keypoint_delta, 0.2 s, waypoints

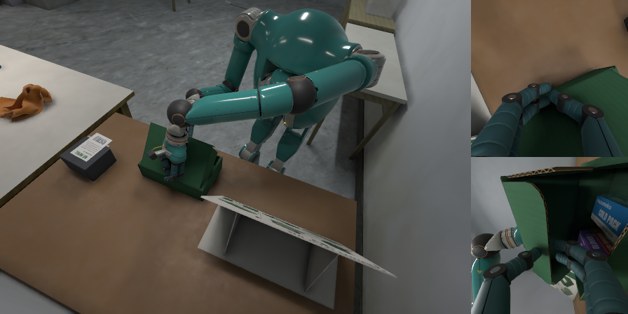R -129 562 525, -4 -5 -100, -2 100 -4, 19, tips 0 -21 143, 12 14 145, -12 17 147. L -159 602 383, -23 95 -20, -65 0 76, 0, tips 0 7 142, 12 -5 147, -12 -5 146. Base. Camera 702, 7 78 62, 100 -9 0

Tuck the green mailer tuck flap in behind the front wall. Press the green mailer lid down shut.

R499486498497503491504568509t500480502i500513501m500514500 L500503500502501501502501501t500478487i500519489m500518490 B500500500
